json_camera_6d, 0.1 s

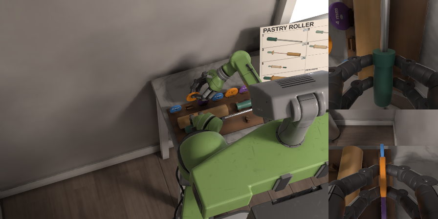R 135 -64 1876, -66 52 55, -29 -84 45, 1, tips 18 -9 145, 18 8 146, -18 9 146, -18 -8 146. L 141 70 1830, -10 5 99, 29 96 -1, 22, tips 18 19 146, 18 -19 146, -18 -19 146, -18 19 146. Base. Camera 1710, -3 -50 -87
{"right": {"position": [0.135, -0.064, 1.876], "rotation": [-0.693, -0.133, -0.709, -0.295, -0.845, 0.447], "gripper": 0.001, "thumb": [0.018, -0.009, 0.145], "index": [0.018, 0.008, 0.146], "middle": [-0.018, 0.009, 0.146], "ring": [-0.018, -0.008, 0.146]}, "left": {"position": [0.141, 0.070, 1.830], "rotation": [0.951, -0.289, 0.108, 0.293, 0.956, -0.015], "gripper": 0.022, "thumb": [0.018, 0.019, 0.146], "index": [0.018, -0.019, 0.146], "middle": [-0.018, -0.019, 0.146], "ring": [-0.018, 0.019, 0.146]}, "base": [0.000, 0.000, 0.000]}

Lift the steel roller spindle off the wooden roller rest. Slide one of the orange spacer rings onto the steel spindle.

{"right": {"position": [0.146, -0.082, 1.845], "rotation": [-0.675, -0.085, -0.733, -0.285, -0.886, 0.366], "gripper": 0.000, "thumb": [0.018, 0.020, 0.127], "index": [0.018, -0.031, 0.116], "middle": [-0.018, -0.031, 0.116], "ring": [-0.018, 0.032, 0.116]}, "left": {"position": [0.120, 0.052, 1.829], "rotation": [0.942, -0.330, 0.061, 0.331, 0.944, -0.009], "gripper": 0.007, "thumb": [0.018, -0.010, 0.130], "index": [0.018, 0.023, 0.120], "middle": [-0.018, 0.024, 0.120], "ring": [-0.018, -0.023, 0.119]}, "base": [0.000, 0.000, 0.000]}
